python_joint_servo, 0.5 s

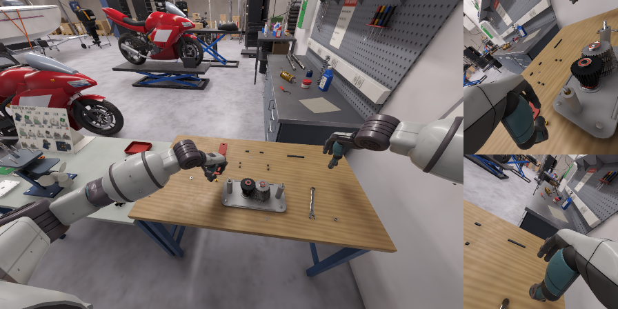R joints 112 68 -111 113 50 -58 70, 692 -365 179, 0 -1 -100, 98 -17 1, 68, tips 21 13 153, 34 102 155, 9 102 154. L joints 51 49 -52 118 42 -64 27, 619 139 65, 1 0 -100, -87 50 0, 9, tips 24 -37 133, 26 -80 136, 9 -54 93. Torso joints 530. Base. Camera 157 10 670, 71 9 -70, 12 -99 0
right.servo_j([1.948, 1.182, -1.931, 1.971, 0.876, -1.012, 1.220])
right.gripper.move(0.068)
right.move_thumb(0.021, 0.013, 0.153)
right.move_index(0.034, 0.102, 0.155)
right.move_middle(0.009, 0.102, 0.154)
left.servo_j([0.898, 0.864, -0.914, 2.054, 0.726, -1.118, 0.476])
left.gripper.move(0.009)
left.move_thumb(0.024, -0.037, 0.133)
left.move_index(0.026, -0.080, 0.136)
left.move_middle(0.009, -0.054, 0.093)
torso.move(0.530)
base.move(0.000, 0.000, 0.000)

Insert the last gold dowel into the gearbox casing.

right.gripper.move(0.069)
left.servo_j([0.910, 0.891, -0.953, 1.930, 0.920, -0.947, 0.157])
